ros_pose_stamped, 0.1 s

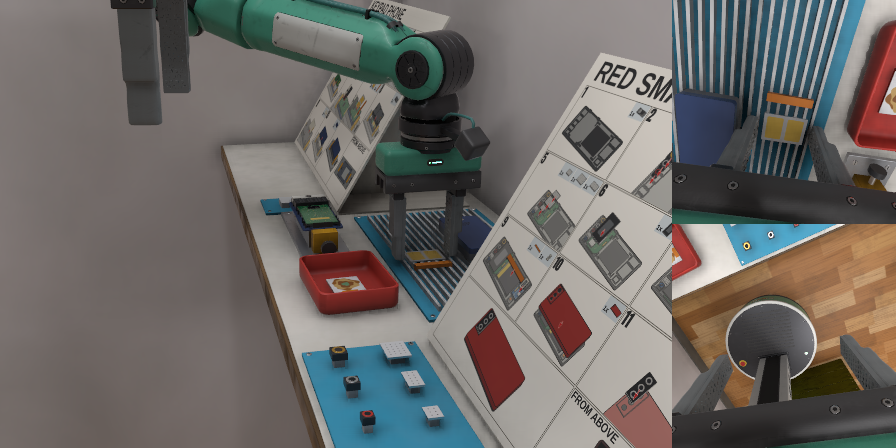R 368 -146 256, 0 0 -100, 0 -100 0, 110. L 601 148 22, 0 0 -100, -98 -19 0, 53. Camera 482 -724 356, 2 94 -33, 100 -2 0
right_pose: {position: {x: 0.3677, y: -0.1464, z: 0.2563}, orientation: {x: 1.000, y: 0.000, z: -0.001, w: 0.001}}
right_gripper: {position: 0.1100}
left_pose: {position: {x: 0.6011, y: 0.1484, z: 0.0220}, orientation: {x: -0.773, y: 0.635, z: 0.001, w: 0.001}}
left_gripper: {position: 0.0525}

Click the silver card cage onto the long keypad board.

right_pose: {position: {x: 0.3680, y: -0.1461, z: 0.2562}, orientation: {x: 1.000, y: 0.000, z: -0.001, w: 0.001}}
left_pose: {position: {x: 0.6007, y: 0.1484, z: 0.0211}, orientation: {x: -0.773, y: 0.635, z: 0.001, w: 0.000}}
left_gripper: {position: 0.0316}
